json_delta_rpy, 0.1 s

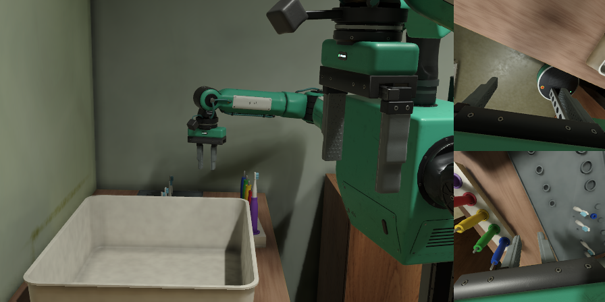R 359 -617 180, -1 1 -100, 87 -49 -1, 29. L 432 488 473, 0 0 -100, 0 -100 0, 110. Base. Camera 685 968 606, -23 -95 -23, -97 23 2

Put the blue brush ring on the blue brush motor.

{"right": {"position": {"x": 17.0, "y": -14.7, "z": -6.7}, "rotation": {"roll": 0.0, "pitch": -0.2, "yaw": 2.0}}}
